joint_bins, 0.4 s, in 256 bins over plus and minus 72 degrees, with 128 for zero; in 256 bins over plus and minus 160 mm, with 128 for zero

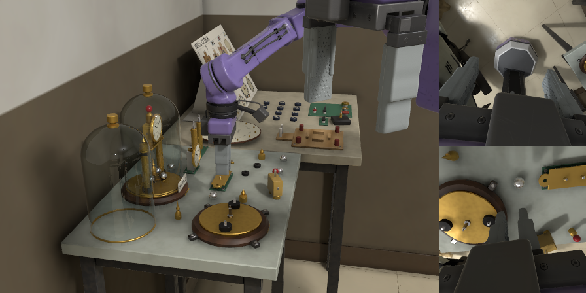R joints 139 96 21 113 -77 -86 81, 387 -444 91, 1 1 -100, -57 -82 -1, 19. L joints 142 19 46 82 -8 -99 69, 531 125 414, 0 0 -100, 0 -100 0, 94. Torso joints 820. Base. Camera 836 473 551, -40 -84 -37, -90 44 -2

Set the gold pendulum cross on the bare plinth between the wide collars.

119 151 152 118 126 114 114 51 128 128 128 128 128 128 128 255 128 128 128 128
